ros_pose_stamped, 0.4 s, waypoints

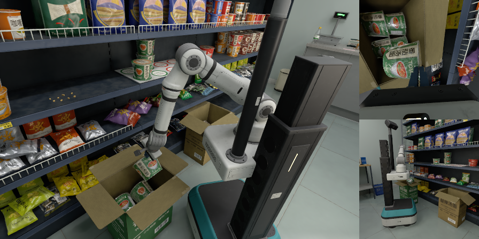R 195 494 594, 50 15 -85, 72 48 51, 4. Base. Camera -624 585 1330, 81 -25 -52, -25 -96 8
pose: {position: {x: 0.1949, y: 0.4937, z: 0.5944}, orientation: {x: 0.470, y: 0.840, z: 0.196, w: 0.187}}
gripper: {position: 0.0035}
base: {forward: 0.0000, left: 0.0000, turn_left: 0.000}

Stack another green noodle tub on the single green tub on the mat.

pose: {position: {x: 0.2054, y: 0.4754, z: 0.7028}, orientation: {x: 0.421, y: 0.849, z: 0.271, w: 0.171}}
gripper: {position: 0.0004}
base: {forward: 0.0002, left: 0.0000, turn_left: -0.001}
